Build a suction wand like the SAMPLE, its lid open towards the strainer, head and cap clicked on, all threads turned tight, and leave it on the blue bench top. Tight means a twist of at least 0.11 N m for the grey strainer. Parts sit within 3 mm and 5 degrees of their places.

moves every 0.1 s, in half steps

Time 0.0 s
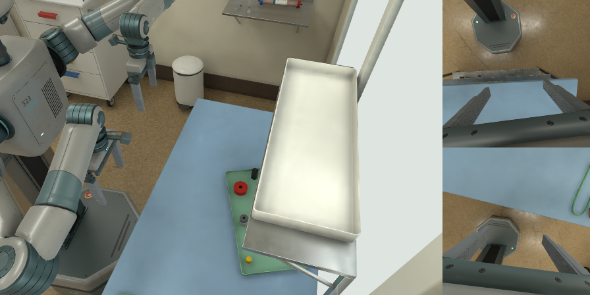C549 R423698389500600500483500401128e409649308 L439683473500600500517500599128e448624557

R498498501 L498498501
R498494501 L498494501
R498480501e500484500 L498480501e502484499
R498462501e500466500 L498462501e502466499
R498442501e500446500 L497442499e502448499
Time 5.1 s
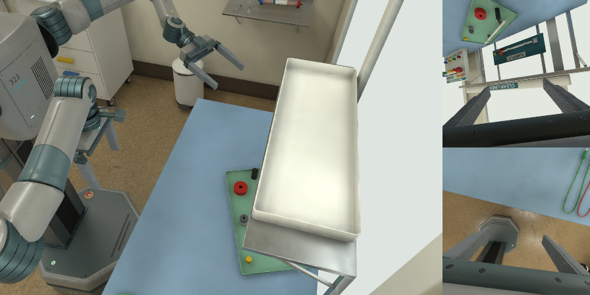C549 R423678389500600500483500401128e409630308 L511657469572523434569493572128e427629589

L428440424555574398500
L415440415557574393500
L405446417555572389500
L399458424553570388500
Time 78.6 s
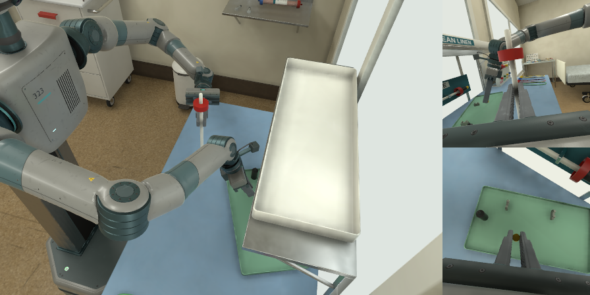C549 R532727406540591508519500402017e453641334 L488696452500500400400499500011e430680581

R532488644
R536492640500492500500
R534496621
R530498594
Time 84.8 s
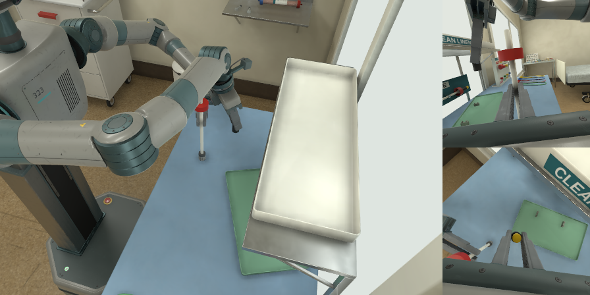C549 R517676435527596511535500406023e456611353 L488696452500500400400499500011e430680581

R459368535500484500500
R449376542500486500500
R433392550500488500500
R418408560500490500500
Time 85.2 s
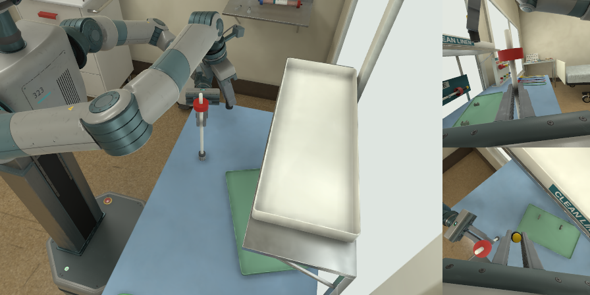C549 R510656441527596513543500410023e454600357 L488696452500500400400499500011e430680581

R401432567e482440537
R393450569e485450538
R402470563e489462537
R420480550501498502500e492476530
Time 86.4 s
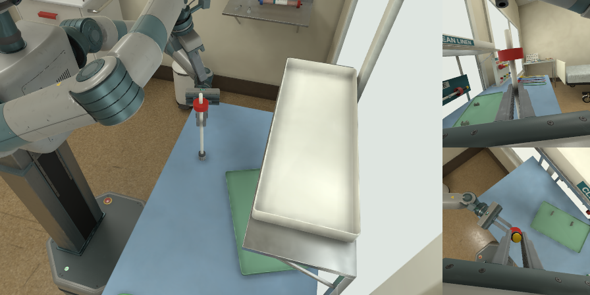C549 R489648456526596514546500411023e451590364 L488696452500500400400499500011e430680581

R496556500
R497556499
R496548500
R496536497
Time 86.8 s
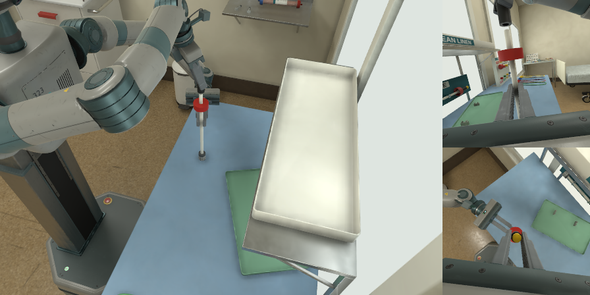C549 R489657456526596514546500411023e453594364 L488696452500500400400499500011e430680581

R495530498
R496532497
R497534499
R497534499
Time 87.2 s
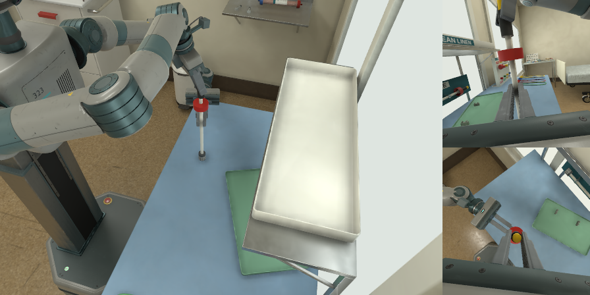C549 R489662456526596514546500411023e454597364 L488696452500500400400499500011e430680581

R497528499
hold
R497512499
hold
hold
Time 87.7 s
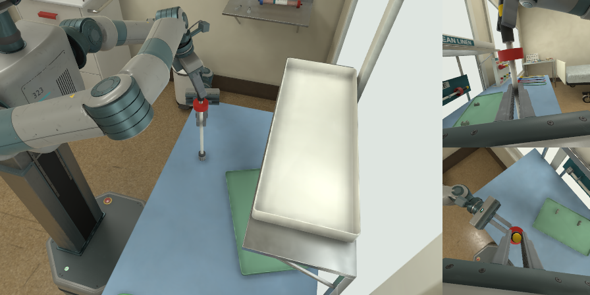C549 R488664456526596514546500411023e454598363 L488696452500500400400499500011e430681581

R497508499500500500510
hold
hold
hold
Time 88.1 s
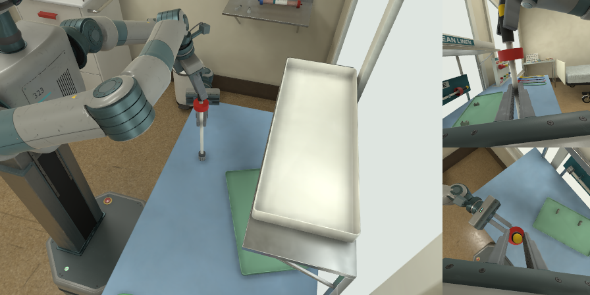C549 R489666456526596514546500411033e455599364 L488696452500500400400499500011e430680581

R496492497499500503500
R496484497497500508500
R496472497492500515500
R496462497489500523500
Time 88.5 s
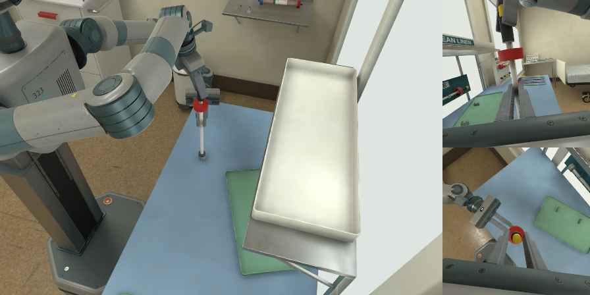C549 R488663456521597511546501411033e455598365 L488696452500500400400499500011e430680581

R495454498486500527500
R494448496485500529500
R492450497485500529500
R494456496487500524500
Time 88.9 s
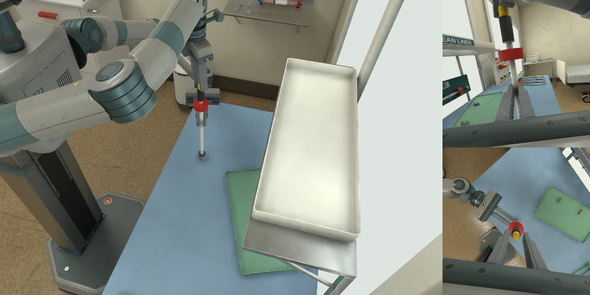C549 R488656456505600504545501411033e454596373 L488696452500500400400499500011e430680581

R493470499491498518500
R495482498
hold
hold
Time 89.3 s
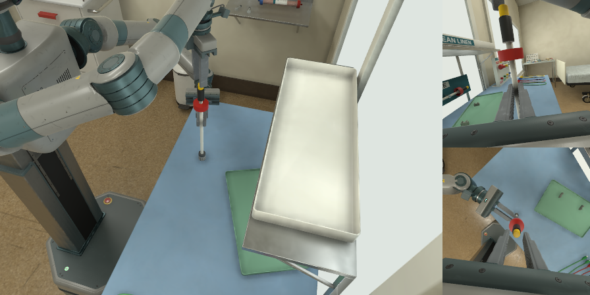C549 R488653456499600501546501411033e454596378 L488696452500500400400499500011e430680581

hold
R496498497500500500467
hold
hold
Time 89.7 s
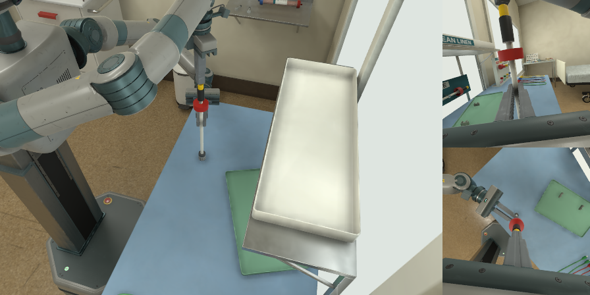C549 R488653456499600500546501411000e454596378 L488696452500500400400499500011e430680581

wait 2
R497502499
R497508499
R497516499
R495522498
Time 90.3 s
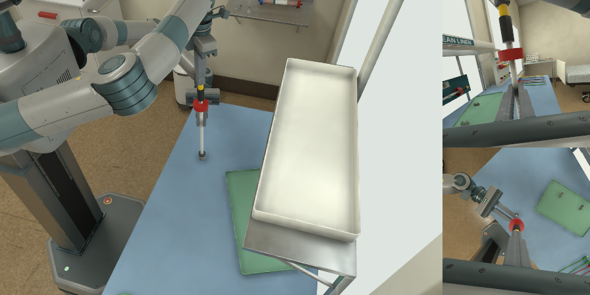C549 R488654456499600500546501411000e454596378 L488696452500500400400499500011e430680581

R495526498
R496532497
R499540498e507518501
R499544498
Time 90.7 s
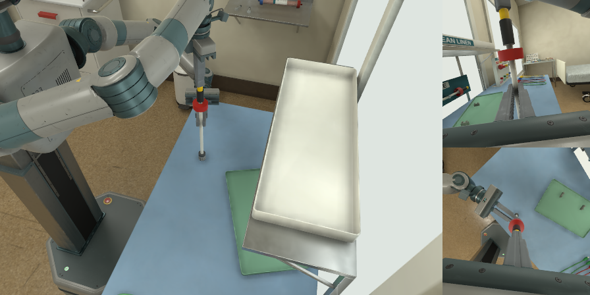C549 R487656456500600501546501411000e455598377 L487696452500500400400500500011e430681581

R499538498
R496530497
R496528497
hold
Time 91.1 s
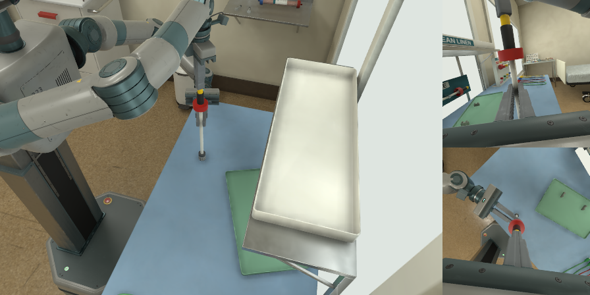C549 R487659456500600501546501411000e455598377 L487696452500500400400500500011e430681581

hold
R501510497
R499494498
R499490498
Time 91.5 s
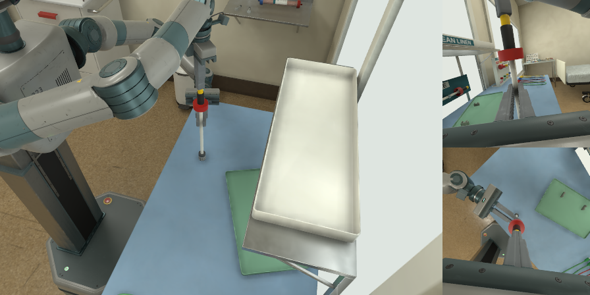C549 R488658456499600501546501411000e455598377 L488696452500500400400499500011e430681581

R497490499500500500528
hold
hold
hold
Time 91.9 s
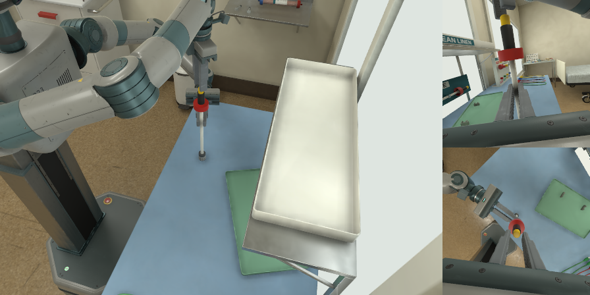C549 R488657456499600500546501411028e455597377 L488696452500500400400499500011e430680581

R496502497
R496516497
R496528497
R496526497
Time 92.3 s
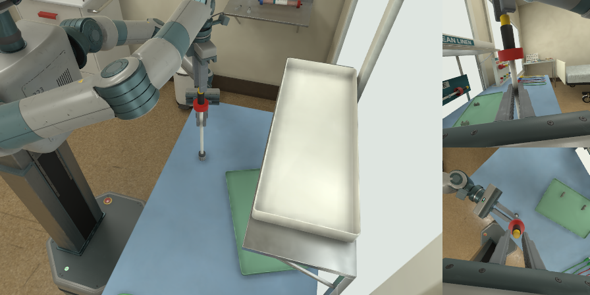C549 R488659456499600500546501411028e455598377 L488696452500500400400499500011e430680581

R497516499
hold
hold
R497500499500500500472
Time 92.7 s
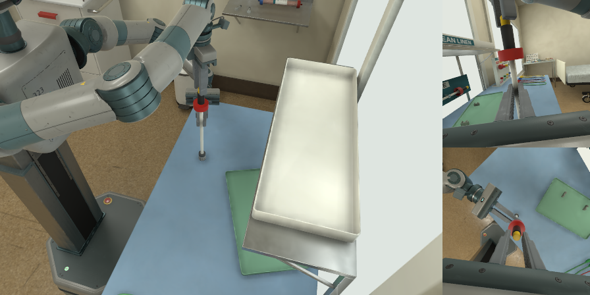C549 R488662456499600500546501411028e456599377 L488696452500500400400499500011e430680581

hold
R496498497
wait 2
R496496497
R497494499
hold
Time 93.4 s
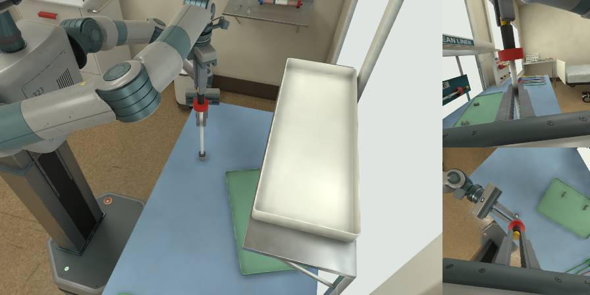C549 R488662456499600501546501411017e456600377 L488696452500500400400499500011e430680581

R497494499
hold
hold
R496494497500500500523
hold
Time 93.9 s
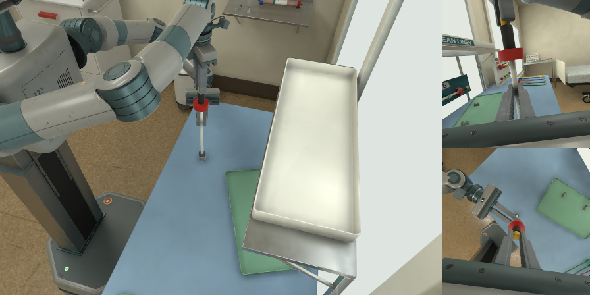C549 R488661456499600500546501411025e456599377 L488696452500500400400499500011e430680581

R496496497
hold
R488494494
R476482487
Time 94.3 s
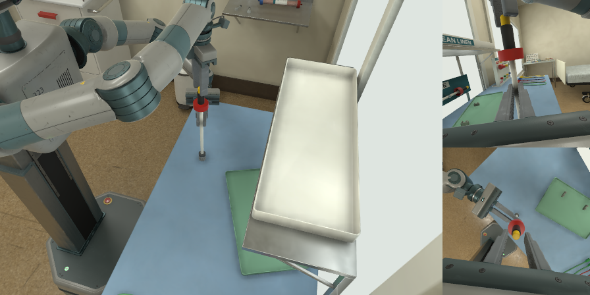C549 R487661456499600500546501411040e456599377 L488696452500500400400499500011e430680581

R458468473
R443456454
R439458429 L496492497
R448468401e478476399 L496478497
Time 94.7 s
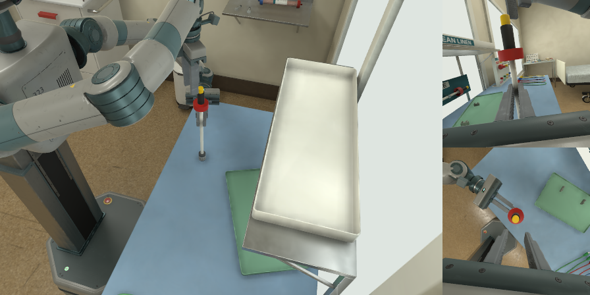C549 R481656450499600500546501411040e454595369 L488696452500500400400499500011e430680581

R462480380 L498470496506500499500
R470488368 L499470498518502500500
R473492365 L499474498530502499500
R474492364 L502476499539502499500
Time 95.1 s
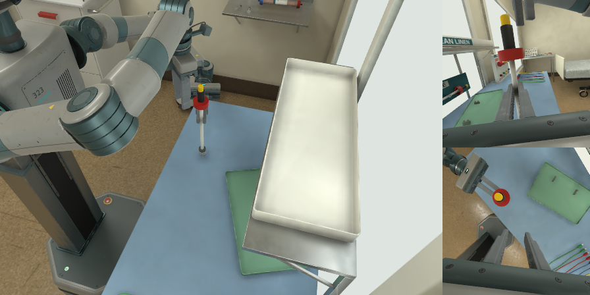C549 R475653429500600501546501411040e450594350 L488692452499510400400499500011e433674583

R474492364e456504381 L502482499546502498500
R474492364e451506384 L504492500548502499500
R474492364 L506506499548504499500
R474492364 L508516498548504499500
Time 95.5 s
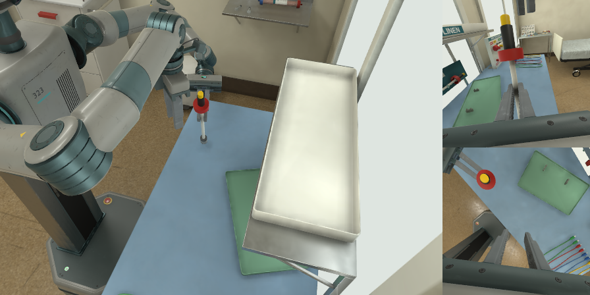C549 R472652410499600501546501411040e442595331 L488691452498532405400499502011e439660584

R475494365 L513526498547504497500
R475494365e434518396 L514534498549504496500
R476494376 L514538498549504496500
R478494395 L513542496549504496500
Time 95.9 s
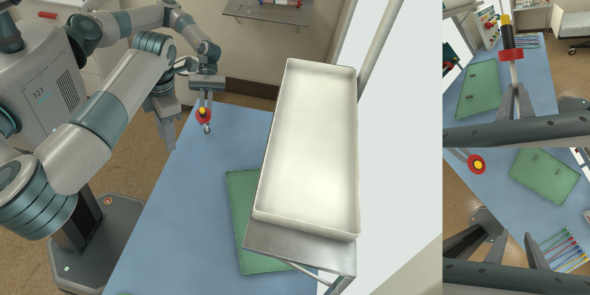C549 R469651389499600501546501411040e432598314 L491696452496555416400500505011e447658579

R483496424 L513546498549504496500
L513550498547504497500
R495498480 L513556500547504497500
L513562500549504496500e570508433
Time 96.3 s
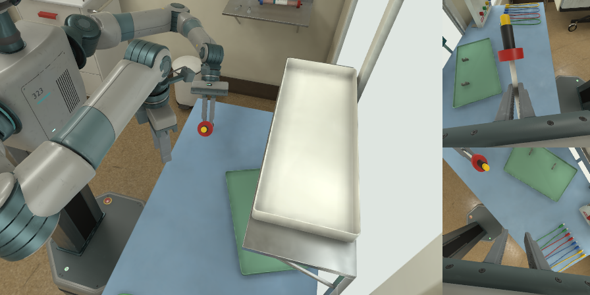C549 R468651380499600501546501411040e427599307 L493705451495577436400499507011e457659571

L512572501548504494500e569508427
L509582500548504494500e565514427
L506594499548504494500e562520421
L504604500548504494500
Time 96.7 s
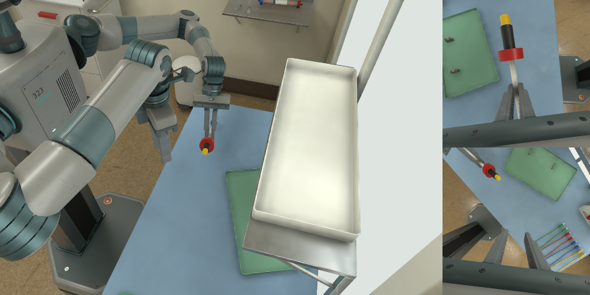C549 R468651380499600500546501411040e427599307 L495716451495589455400499509011e467660561

L504608503548502494500
L500608504548502494500
L499600507548502493500
L498588505545502492500
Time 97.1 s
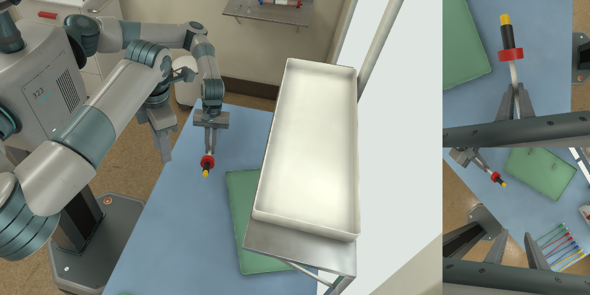C549 R468651380499600500546501411040e427599307 L495735452497599483401499511011e475666548

R496498500 L498570505535500494500
L498552501522500496500
L498536501
L497524499
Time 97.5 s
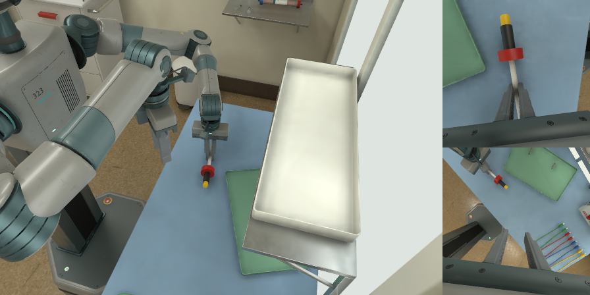C549 R468651380499600500546501411040e427599307 L496744452500600496401500510011e479670539

L496516502
hold
L498502501
hold
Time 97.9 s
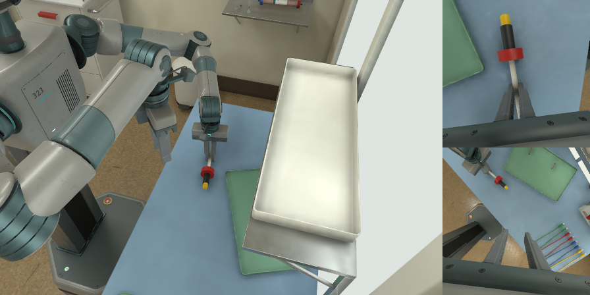C549 R467651380499600500546501411040e427599307 L495746453500600496401500510011e478671538

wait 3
R498498501
L498498501
hold
hold
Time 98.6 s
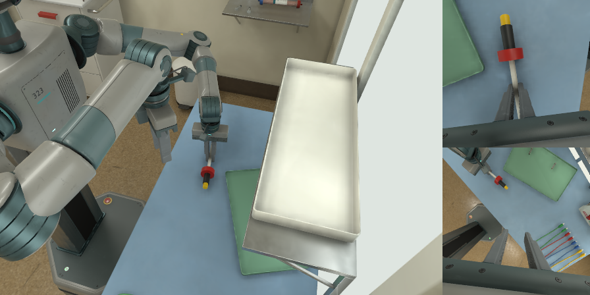C549 R468651380499600500546501411040e427599307 L496746453500600496401500510011e478671538

L498498501500500500533
hold
hold
hold
L497490499
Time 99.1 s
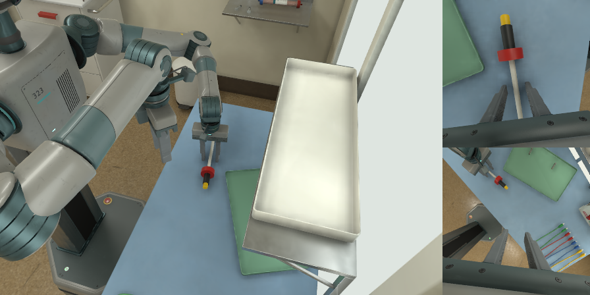C549 R468651380499600500546501411040e427599307 L496746453500600496401500510044e478671538

L497480499
L497460499
L495440503
L487420506
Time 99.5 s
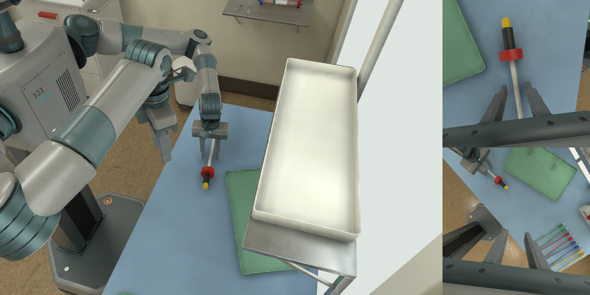C549 R468651380499600500546501411040e427599307 L495741453500600496401500510044e479669539

L477406511
L469396515e507448519
L464392517e507444519
L464398517
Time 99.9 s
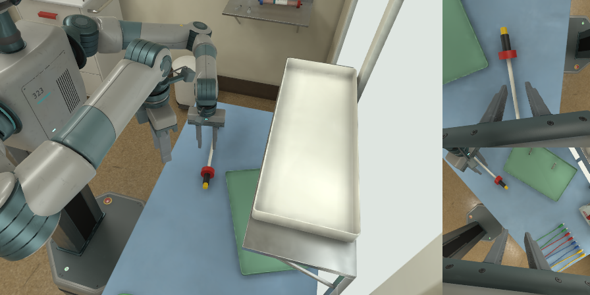C549 R468651380499600500546501411040e427599307 L492726455500600496401501510044e480661542

L467414514
L476440509
L485464505
L493484503
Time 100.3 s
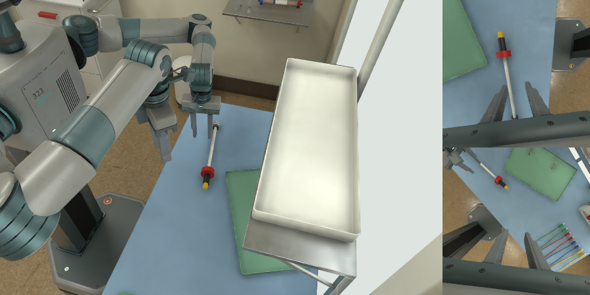C549 R468651380499600500546501411040e427599307 L488715457500600496401501510044e480655544

hold
hold
hold
hold
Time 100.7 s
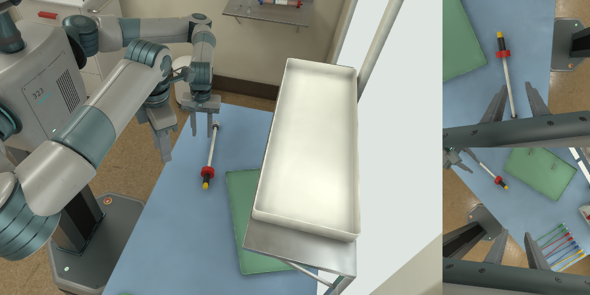C549 R468651380499600500546501411040e427599307 L488715457500600496401500510044e480655544

hold
hold
hold
hold
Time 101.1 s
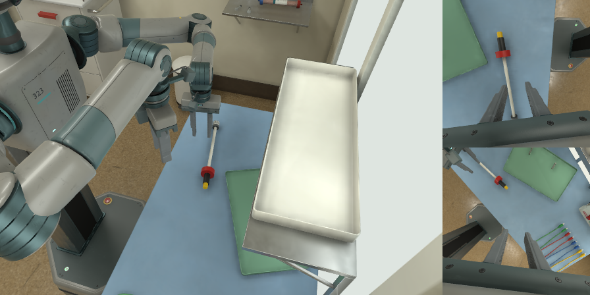C549 R468651380499600500546501411040e427599307 L488715457500600496401500510044e480655544

done
